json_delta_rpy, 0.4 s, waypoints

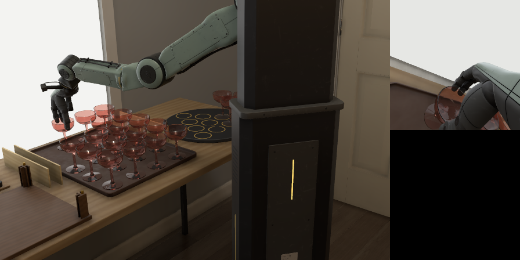R 618 586 889, 0 0 -100, 95 31 0, 74, tips 19 7 149, 31 100 150, 8 100 150, -13 49 75. Camera -1223 453 1509, 92 -19 -35, -21 -98 -3

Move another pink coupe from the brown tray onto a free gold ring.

{"arm": {"position": {"x": -0.4, "y": -0.4, "z": 8.4}, "grip": 0.52, "thumb": {"thumb_x": 1.1, "thumb_y": 11.7, "thumb_z": 0.0}, "index": {"index_x": -0.7, "index_y": -8.2, "index_z": -0.4}, "middle": {"middle_x": 0.0, "middle_y": -6.0, "middle_z": -0.3}, "ring": {"ring_x": 0.0, "ring_y": 1.0, "ring_z": -4.1}}}
